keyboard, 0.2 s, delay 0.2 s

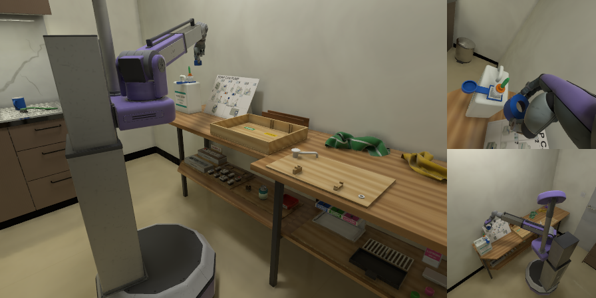R -178 100 1867, 0 100 4, -26 -4 97, 44, tips 15 18 122, 24 76 123, 7 77 123, -8 29 64, -17 31 57. Base. Camera 1254, -1 37 93, 100 2 0

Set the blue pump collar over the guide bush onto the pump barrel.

> a19 f5 w19 k1 q2 x15
